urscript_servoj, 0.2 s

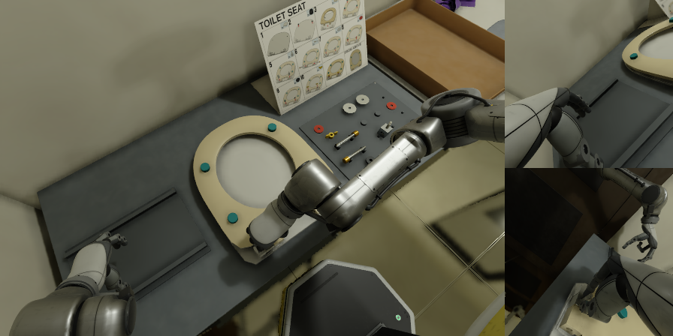R joints 42 20 -81 110 37 -52 6, 394 149 52, 3 5 -100, -1 100 5, 1, tips 16 37 134, 18 61 136, 7 48 68, -11 47 60. L joints -1 57 -14 113 43 -55 20, 535 456 102, 0 -1 -100, -98 18 0, 83, tips 10 -1 134, 25 -101 135, 7 -101 136, -11 -43 71. Torso joints 844. Base. Camera 295 226 711, 40 -22 -89, -56 -83 -4
servoj([0.7315, 0.3469, -1.4088, 1.9200, 0.6540, -0.9045, 0.1022]) # right
rq_move(252) # right
set_thumb([0.016, 0.037, 0.134]) # right
set_index([0.018, 0.061, 0.136]) # right
set_middle([0.007, 0.048, 0.068]) # right
set_ring([-0.011, 0.047, 0.060]) # right
servoj([-0.0244, 1.0007, -0.2456, 1.9763, 0.7430, -0.9544, 0.3450]) # left
rq_move(50) # left
set_thumb([0.010, -0.001, 0.134]) # left
set_index([0.025, -0.101, 0.135]) # left
set_middle([0.007, -0.101, 0.136]) # left
set_ring([-0.011, -0.043, 0.071]) # left
set_torso([0.844])
set_base([0.000, 0.000, 0.0000])

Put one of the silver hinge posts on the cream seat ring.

rq_move(227) # right
set_thumb([0.015, 0.031, 0.134]) # right
set_index([0.017, 0.070, 0.135]) # right
set_middle([0.007, 0.048, 0.072]) # right
set_ring([-0.011, 0.045, 0.065]) # right
rq_move(49) # left
set_ring([-0.011, -0.044, 0.071]) # left
